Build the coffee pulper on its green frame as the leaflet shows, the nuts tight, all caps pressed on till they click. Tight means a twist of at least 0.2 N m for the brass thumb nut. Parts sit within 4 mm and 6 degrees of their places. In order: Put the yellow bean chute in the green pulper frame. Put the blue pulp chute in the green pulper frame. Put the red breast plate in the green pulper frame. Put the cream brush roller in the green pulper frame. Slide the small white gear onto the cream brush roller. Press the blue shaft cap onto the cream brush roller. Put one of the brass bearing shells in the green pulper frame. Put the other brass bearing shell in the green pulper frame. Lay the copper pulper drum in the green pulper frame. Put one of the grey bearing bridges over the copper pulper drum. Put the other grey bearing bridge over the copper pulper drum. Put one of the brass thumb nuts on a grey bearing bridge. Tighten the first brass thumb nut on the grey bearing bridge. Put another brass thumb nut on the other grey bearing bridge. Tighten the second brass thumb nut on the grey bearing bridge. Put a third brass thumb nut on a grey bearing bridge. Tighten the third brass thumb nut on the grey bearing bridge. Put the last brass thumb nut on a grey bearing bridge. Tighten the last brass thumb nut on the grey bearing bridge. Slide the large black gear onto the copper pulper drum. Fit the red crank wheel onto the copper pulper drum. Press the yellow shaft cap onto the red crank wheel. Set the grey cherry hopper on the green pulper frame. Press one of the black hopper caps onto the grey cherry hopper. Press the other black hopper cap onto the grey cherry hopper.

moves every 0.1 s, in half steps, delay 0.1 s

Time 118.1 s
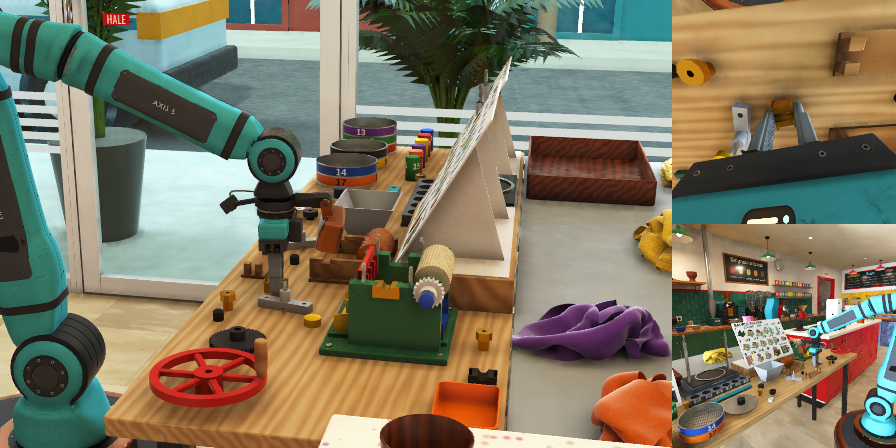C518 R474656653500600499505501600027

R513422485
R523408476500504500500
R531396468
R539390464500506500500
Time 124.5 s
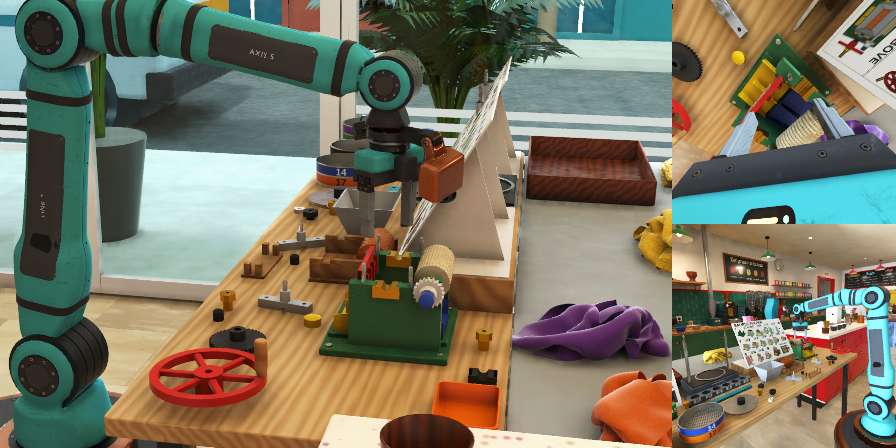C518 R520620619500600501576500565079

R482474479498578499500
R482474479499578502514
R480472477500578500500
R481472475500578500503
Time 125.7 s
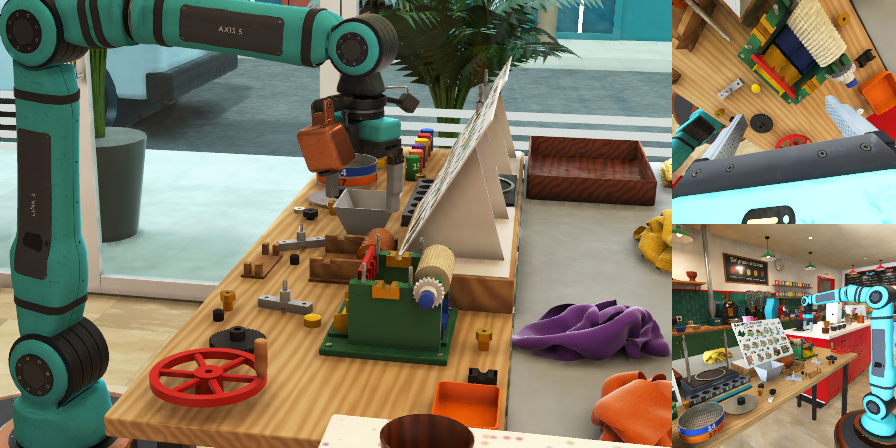C518 R509605605500600500570500428109

R491486489500530500500
hold
R497498501499502502500
hold
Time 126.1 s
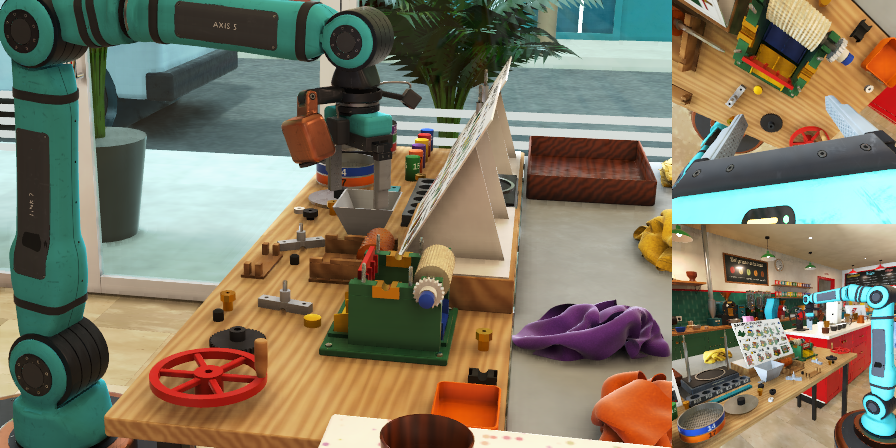C518 R508603603501600500555500417109

hold
hold
hold
R497496501
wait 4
B500505500
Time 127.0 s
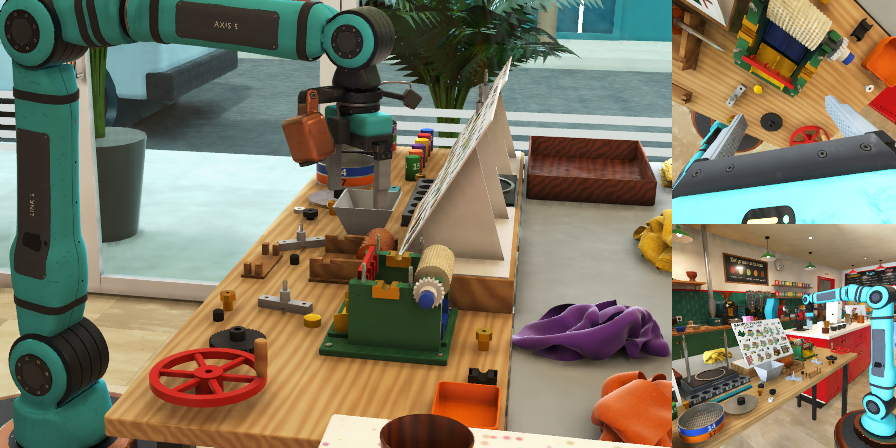C518 R508602603500600500556500417109

B501515500
R498498506 B501527500
B502537500
B502546500
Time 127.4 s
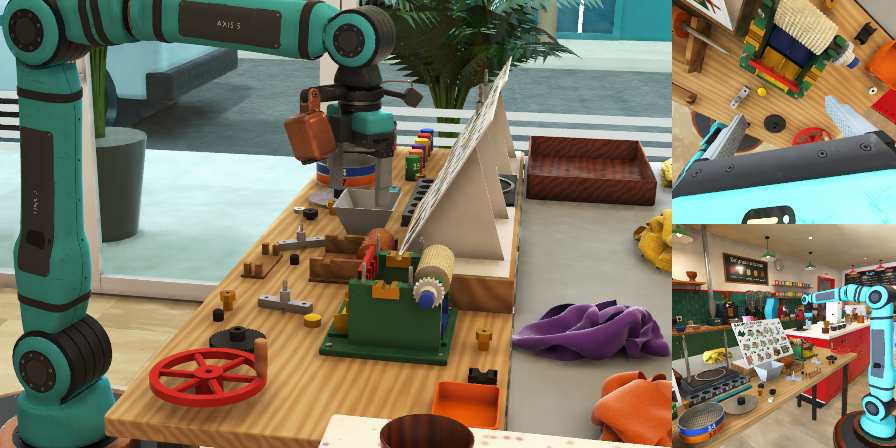C518 R509603608500600501556501417109

B503554500
B503561500
B504566500
B504569500
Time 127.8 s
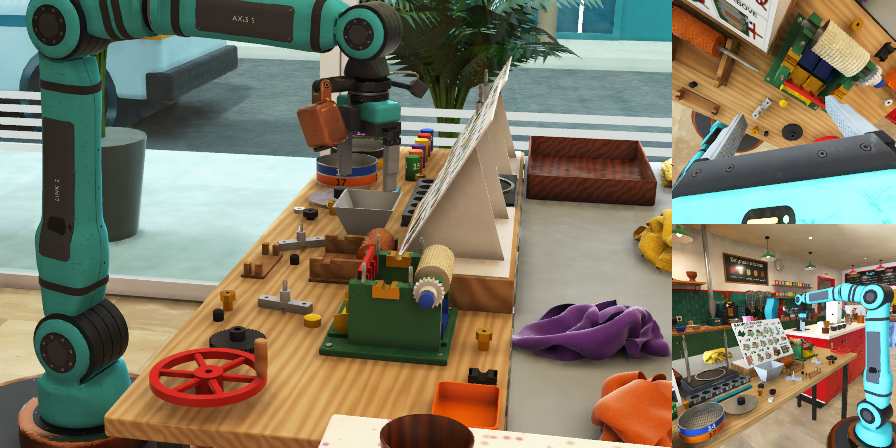C518 R512603630500600500556500417109

B503570500
B503570500
B503568500
B504564500
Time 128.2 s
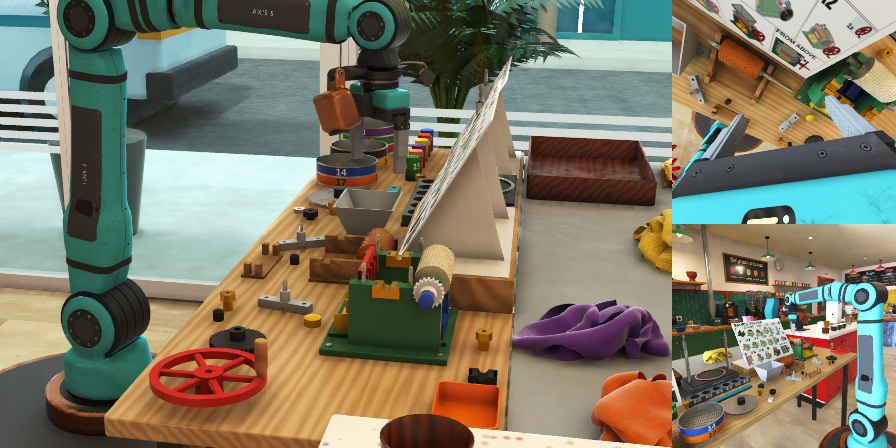C518 R518603658500600500556500417109

B503557500
B503549500
B502541501
B501531501
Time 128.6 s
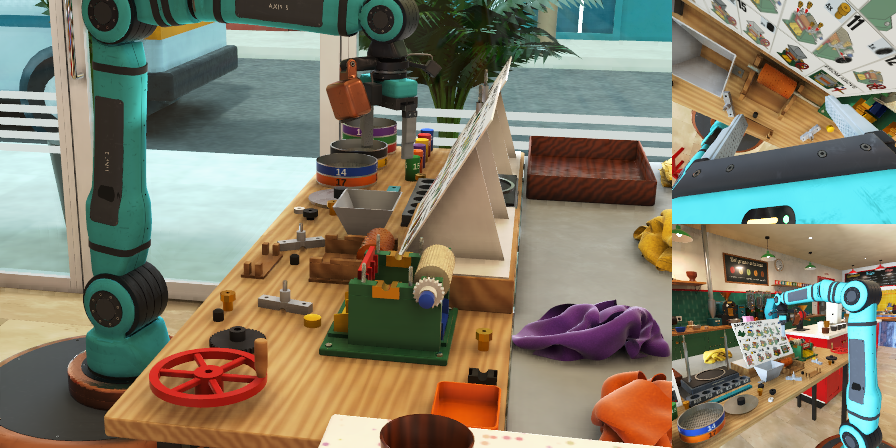C518 R522603682500600500556500417109

B501520500
B501509500
hold
hold
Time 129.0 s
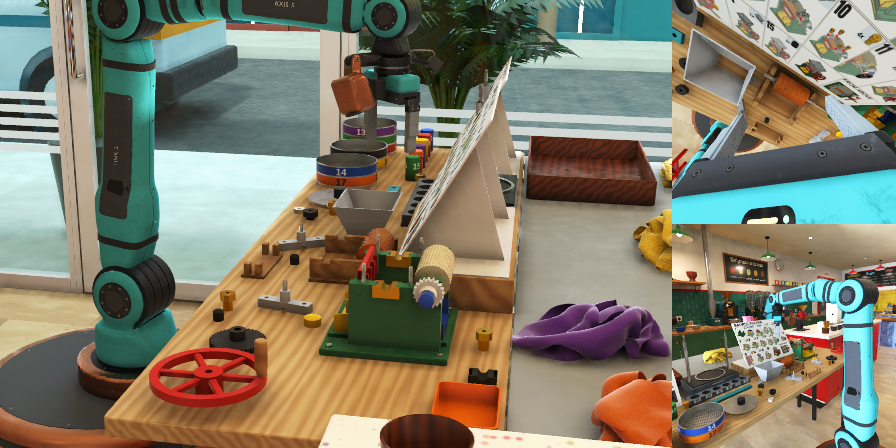C518 R524603692500600500556500417109

hold
hold
R497496501500504500500
R496496499500508500500
R495506496500508500500
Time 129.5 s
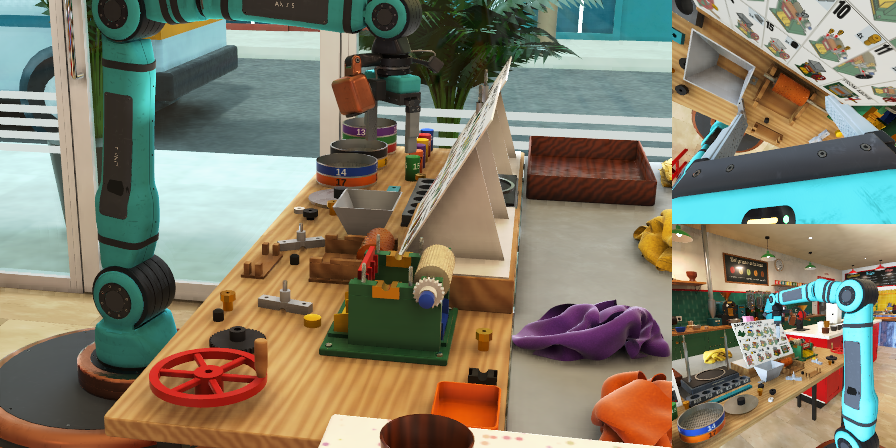C518 R524603691500600500555500417109

R492522493500510500500
R489542490500524500500
R487556487500542500500
R486570485498558499500
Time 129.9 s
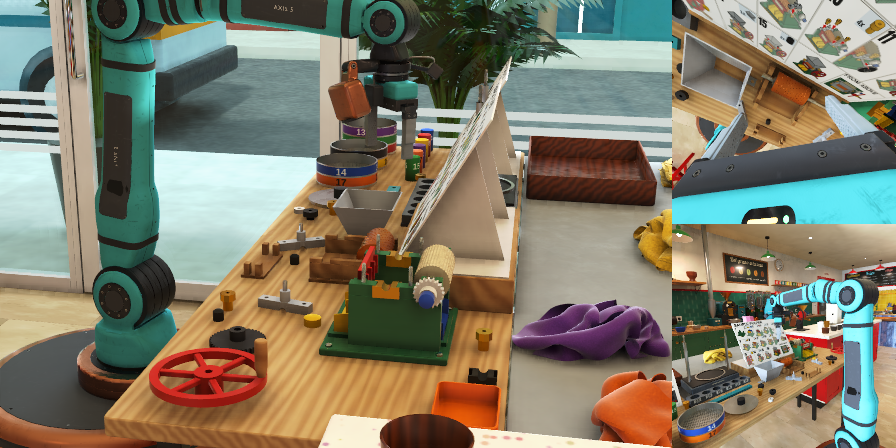C518 R523606690500600500548501412109

R485580482498566499500
R482592479498570499500
R480596479500568500500
R483586482500558500500
